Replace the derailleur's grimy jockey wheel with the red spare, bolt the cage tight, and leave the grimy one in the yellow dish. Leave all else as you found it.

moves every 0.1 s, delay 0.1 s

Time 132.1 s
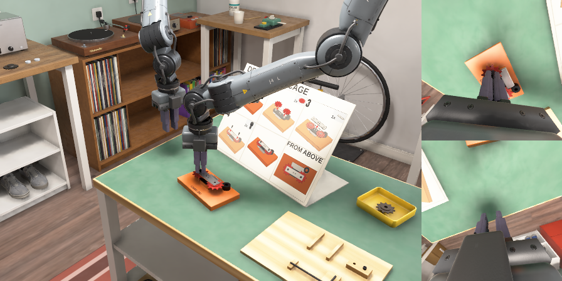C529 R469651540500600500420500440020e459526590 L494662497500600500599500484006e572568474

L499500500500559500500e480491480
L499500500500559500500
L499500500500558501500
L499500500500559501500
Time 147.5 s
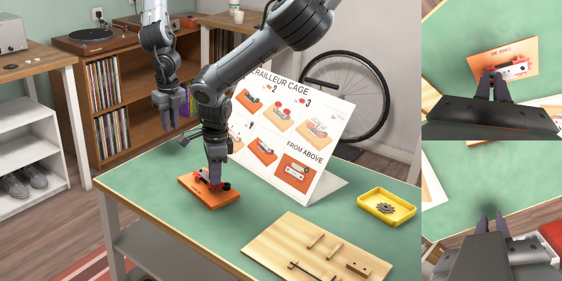C529 R469651540500600500420500440020e459526590 L504661483500600500473500596014e542542442

L500501500500443500500
L500501500500442500500
L500500500500442500500
L500500500499442500500
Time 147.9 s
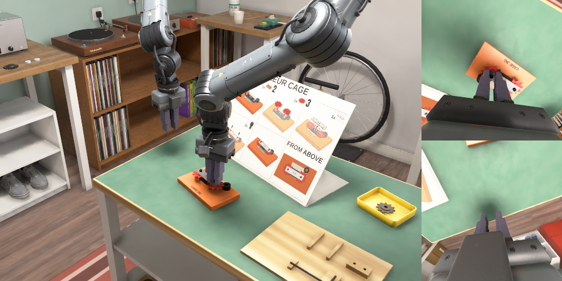C529 R469651540500600500420500440020e459526590 L504661483500600501408500539014e551550441

L500500500500443500500
L500500501500443500500
L500501500500443500500
L500501501500443500500e519513511
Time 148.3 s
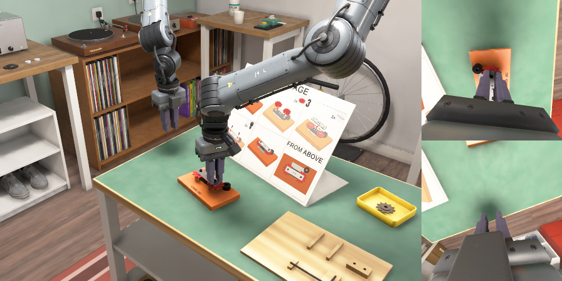C529 R469651540500600500420500440020e459526590 L504661483500600500412500453014e561557444

L500500500500443500500
L499500500500442500500
L500500500500442500500
L500500501500443500500
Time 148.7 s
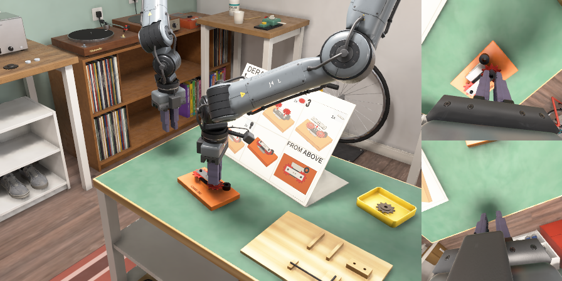C529 R469651540500600500420500440020e459526590 L504661483500600500482501402014e570563451

L500500500499443500500
L500500500499443500500
L500500501500443501500
L500500500500443501486e515506520
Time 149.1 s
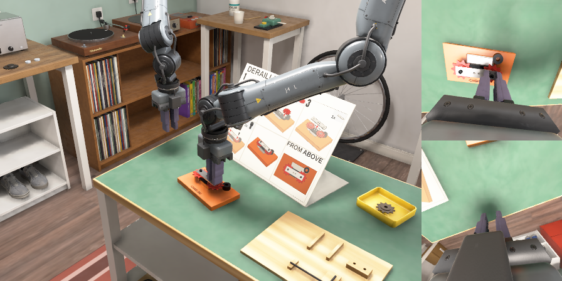C529 R469651540500600500420500440020e459526590 L504661483500600501565500424014e580568461

L499500500499443500500
L498500500499445500500
L499500502500453501500
L500500501499467501500
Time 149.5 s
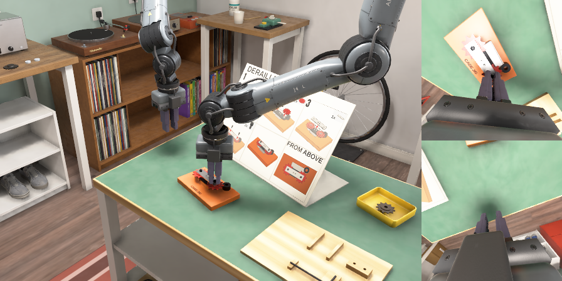C529 R469651540500600500420500440020e459526590 L504661483501600500600499500007e585570470

L500500501500495500500
L499500501500523500500
L499500501500544501500e493499480
L499500501500554501500
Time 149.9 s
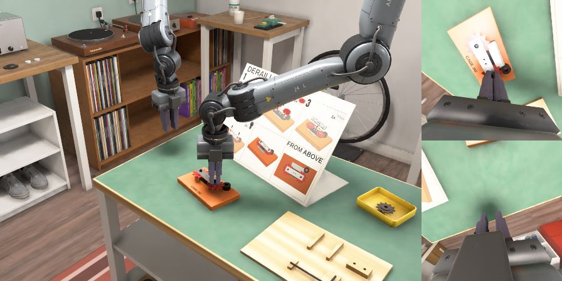C529 R469651540500600500420500440020e459526590 L504661483500600500599500484006e585570469

L499500501500558500500
L500500501500559500500
L500500501500558500500e481492475
L500500501500558500500
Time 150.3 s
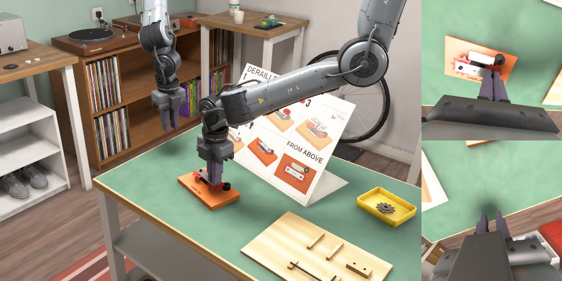C529 R469651540500600500420500440020e459526590 L504661483500600500559500419006e581569462

L500500501500558500500
L500500500500558500500
L500500500500558500500
L500500500500557500500
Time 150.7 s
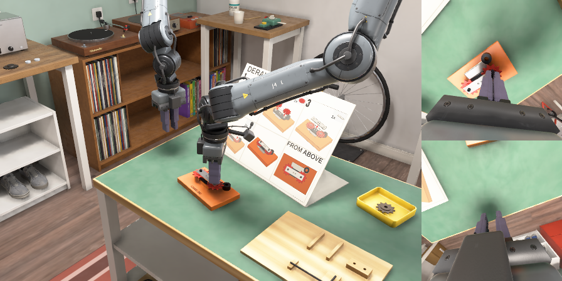C529 R469651540500600500420500440020e459526590 L504661483500600500473500404006e572564452

L500500500500557500500
L500500500500557500500
L500500500500557500500e476483488
L500500499500558500500
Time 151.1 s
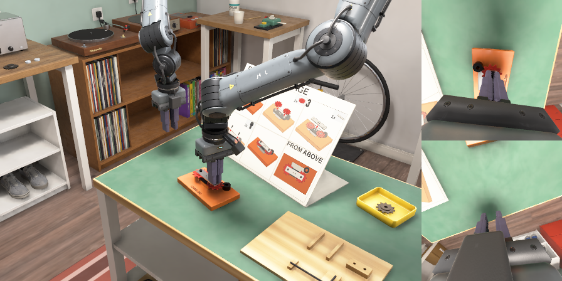C529 R469651540500600500420500440020e459526590 L504661483500600500404500471006e559556444

L500500499500558501500
L499500499500557501500
L499500499499557500500
L499500499499557501500
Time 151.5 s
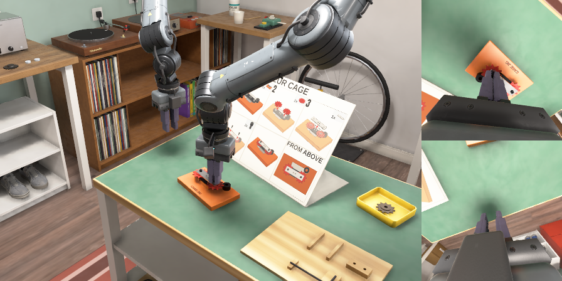C529 R469651540500600500420500440020e459526590 L504662483500600501412500547006e552551441

L499500499500557501500
L499500500500557500500
L499500500499558501500
L499500500500556501510
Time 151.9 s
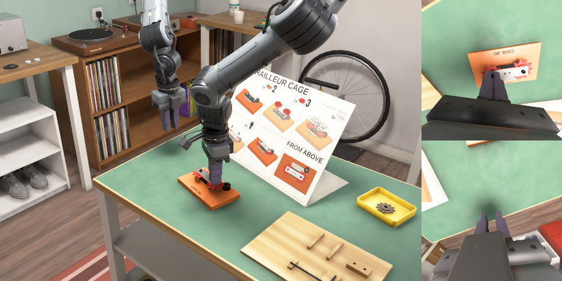C529 R469651540500600500420500440020e459526590 L504662483501600500481500598006e543544441

L499500500500547500508e482484506
L499500500500536500500
L499500500500520501500e496496502
L499500502500506501500
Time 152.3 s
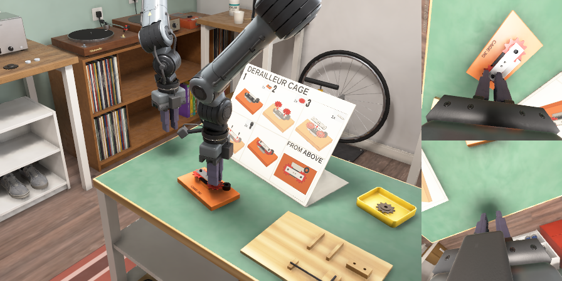C529 R469651540500600500420500440020e459526590 L504662483501600500545500589014e536537443

hold
hold
hold
hold
L500500500500485500500
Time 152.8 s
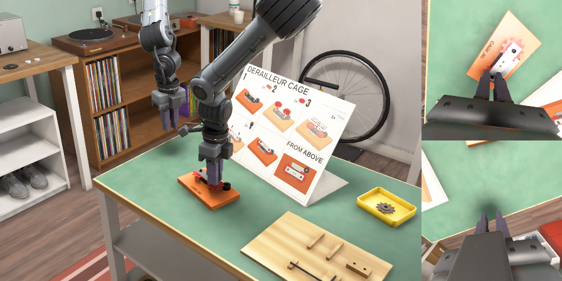C529 R469651540500600500420500440020e459526590 L504662483500600500547500588014e536537444

L500500500500469500500
L500500500500457500500
L500500501500447500500
L500500500500443500500
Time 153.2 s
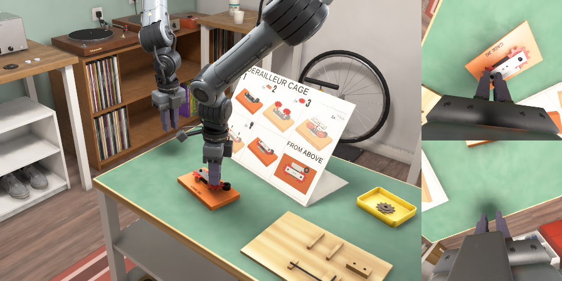C529 R469651540500600500420500440020e459526590 L504662483500600500506500600014e540541442

L500500500500442500500
L500500500500442500500
L500501500500443500500
L500501500500443500500
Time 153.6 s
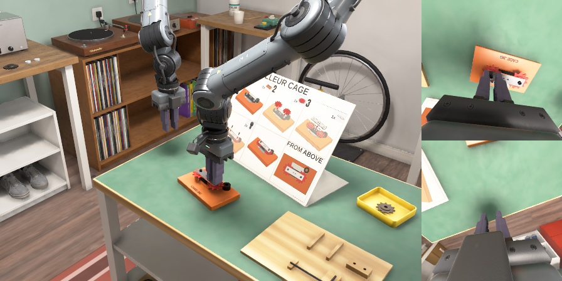C529 R469651540500600500420500440020e459526590 L504661483500600500426500567014e550549441

L500500500500443500500
L500500500500443500500
L500500500500442500500
L500500500500442500500
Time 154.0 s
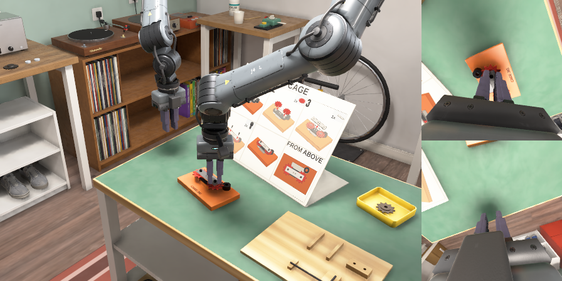C529 R469651540500600500420500440020e459526590 L504661483500600501401500485014e559556444

L500500500499443500500e519513511
L500501500499443500500
L500500501500443500500
L500500501500443500500
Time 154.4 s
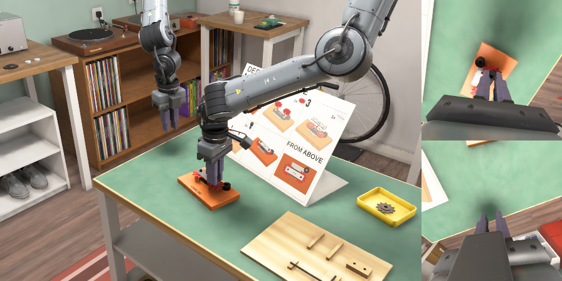C529 R469651540500600500420500440020e459526590 L504662483500600500450500413014e568562449

L499500501500443500500
L500500500500443501500
L501500500499443501500
L500500500500443500500
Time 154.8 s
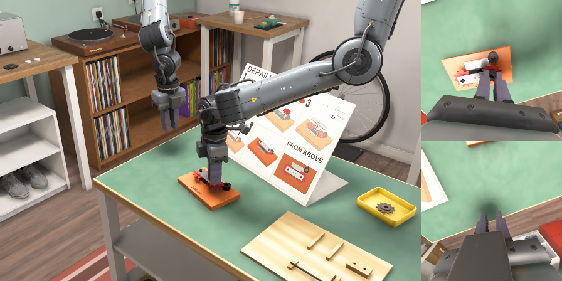C529 R469651540500600500420500440020e459526590 L504661483500600500536500407014e578568459

L499500501500443500500e513505521
L499500501499443500500
L499500500499443501486
L499500501499443501500
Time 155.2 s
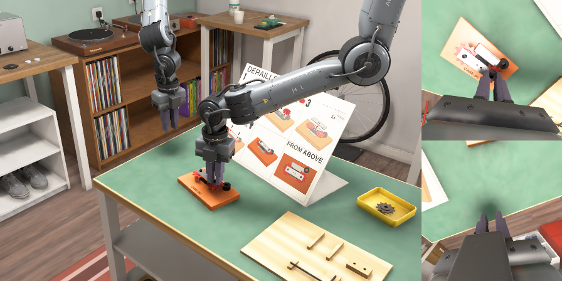C529 R469651540500600500420500440020e459526590 L504662483501600500598500481014e586571471

L500500500499444500500
L499499500500453500500e502500516
L499499500499467501500
L499500500499495500500
